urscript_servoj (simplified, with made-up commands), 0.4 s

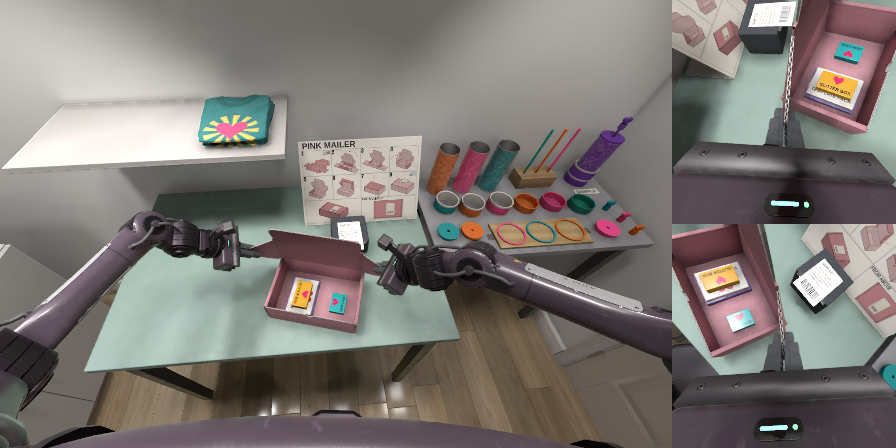R joints 44 51 -76 105 -30 -29 50, 499 -100 188, 46 37 -81, 83 -50 24, 2. L joints 28 45 -36 70 -57 2 2, 557 234 160, 32 -59 -74, -95 -21 -24, 2. Torso joints 930. Base. Camera 131 3 834, 62 1 -78, 2 -100 0
right: servoj([0.7692, 0.8967, -1.3345, 1.8314, -0.5311, -0.5027, 0.8718])
right: rq_move(249)
left: servoj([0.4835, 0.7768, -0.6198, 1.2251, -0.9938, 0.0298, 0.0276])
left: rq_move(250)
set_torso([0.930])
set_base([0.000, 0.000, 0.0000])

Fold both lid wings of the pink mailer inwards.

right: servoj([0.6780, 0.8461, -1.3161, 1.8856, -0.4269, -0.7507, 1.0630])
right: rq_move(254)
left: servoj([0.2083, 0.8025, -0.4715, 1.4675, -0.7583, -0.0838, 0.2732])
left: rq_move(254)
set_base([0.000, 0.000, 0.0001])
